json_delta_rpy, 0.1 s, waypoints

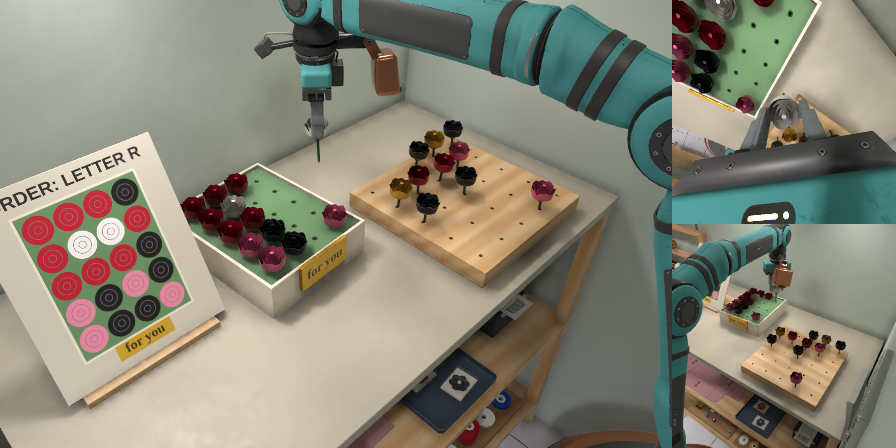R 793 154 1007, -1 -1 -100, 81 -59 0, 41. Camera 71 706 1515, 60 -50 -63, -63 -77 1

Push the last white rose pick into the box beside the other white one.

{"arm": {"position": {"x": 30.8, "y": 82.3, "z": -4.0}, "rotation": {"roll": 0.3, "pitch": -0.2, "yaw": 0.2}, "grip": 0.34}}
